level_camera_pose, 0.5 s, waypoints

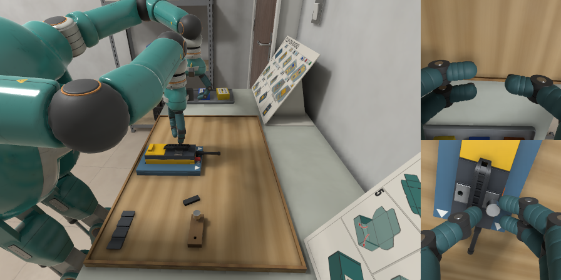R -93 334 556, 0 100 0, -29 0 96, 17, tips 0 -18 146, 12 16 146, -12 16 147. L -63 314 777, 0 100 0, -100 0 3, 25, tips 0 21 129, 12 -20 131, -12 -20 130. Base. Camera 430, -1 54 84, 100 2 0
R477583389500600500471500596017t500500500i500500500m500500500 L484579444500600500400500503025t500500500i500500500m500500500 B500500500

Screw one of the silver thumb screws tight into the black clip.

R477583390500600500402500519017i500499500
